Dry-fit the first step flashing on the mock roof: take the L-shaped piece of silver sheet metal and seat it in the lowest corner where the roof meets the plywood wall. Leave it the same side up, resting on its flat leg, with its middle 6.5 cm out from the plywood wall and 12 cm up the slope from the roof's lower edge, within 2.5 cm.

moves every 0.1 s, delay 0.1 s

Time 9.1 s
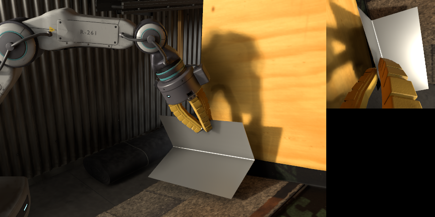C520 R526576432551586504444536426004e429526424

R520517515501500500500
R518519513501500500500
R515518511501500500500
R512515509
R510513509501500499500
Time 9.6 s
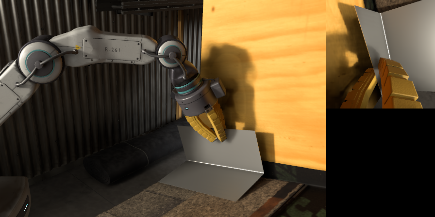C520 R535586438550586505444537426005e438536427

R508510508
R505507507
R502504505
hold
hold
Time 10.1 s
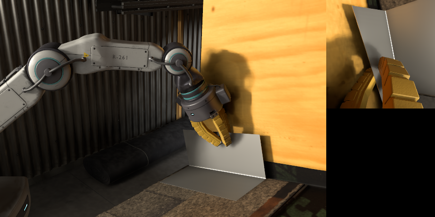C520 R537588439551586506444538426007e441539428

R500503502500500500510
R500502501500500500507
R499502500
R498502499
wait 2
R500499501
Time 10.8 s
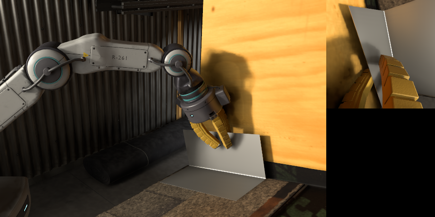C520 R537589439551586506444538426016e440538427

hold
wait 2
R500481500500500500540
R498465500500500500540
R488461495500500499540
R476468491500500500540
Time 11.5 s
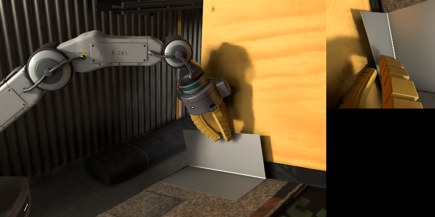C520 R536580439551586506444538426017e439536427

R467473488499500500540
R463478489499500500540
R464483491500500500540
R470488492500500500540
R479492494500500501540
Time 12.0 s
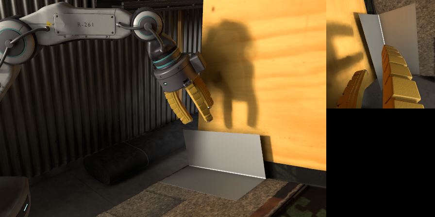C520 R518568435551586505445538426060e420520424

R486495496500500501536
R493498497
R498499498
hold
hold
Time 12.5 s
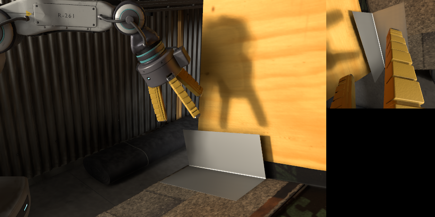C520 R513566433551586505444537426100e416518424

hold
hold
hold
hold
hold
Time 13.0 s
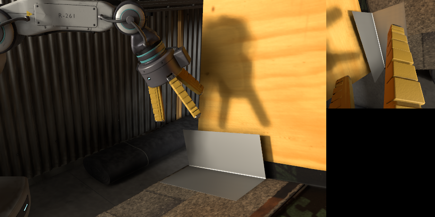C520 R513566433551586505444537426101e416518424

hold
hold
hold
hold
hold
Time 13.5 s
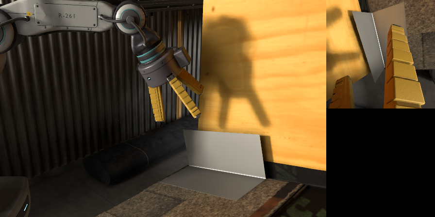C520 R513566433551586505444537426101e416518424

done
